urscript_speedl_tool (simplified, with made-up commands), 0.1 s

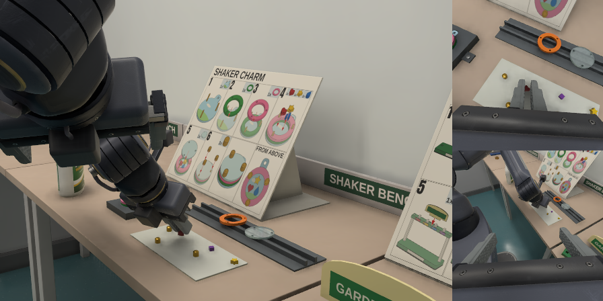R -126 105 467, -11 51 85, 98 -8 17, 110. L -77 338 849, 34 73 59, 86 1 -51, 9. Camera 370, 0 23 97, 100 -1 0

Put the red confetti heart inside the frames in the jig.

right: speedl(in_tool([0.000, 0.000, 0.000, 0.00, 0.00, 0.00]), a=5)
right: rq_move(0)
left: speedl(in_tool([0.064, -0.013, -0.061, 0.01, 0.01, -0.06]), a=5)
left: rq_move(236)
